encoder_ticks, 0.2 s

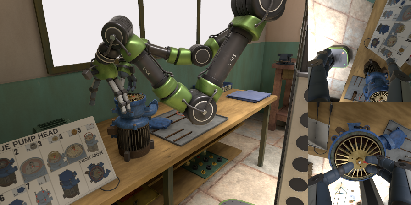R joints -35 52 57 29 -92 123, 616 200 314, 1 -12 -99, 12 -99 12, 23, tips 0 -21 130, 12 19 131, -12 19 131. L joints 42 25 117 30 -110 152, 474 510 370, 0 0 -100, 100 -7 0, 126, tips 0 75 145, 12 -74 147, -12 -74 147. Torso joints 656. Base. Camera 9 1025 592, 47 -83 -31, -88 -48 -4
1650,2644,2694,2376,1004,3450,23,0,-21,130,12,19,131,-12,19,131,2531,2338,3383,2388,799,3779,126,0,75,145,12,-74,147,-12,-74,147,656,0,0,2048

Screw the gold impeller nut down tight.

1651,2637,2680,2376,1022,3439,23,0,-20,130,12,19,131,-12,19,131,2531,2338,3383,2388,799,3779,126,0,75,145,12,-74,147,-12,-74,147,656,0,0,2048
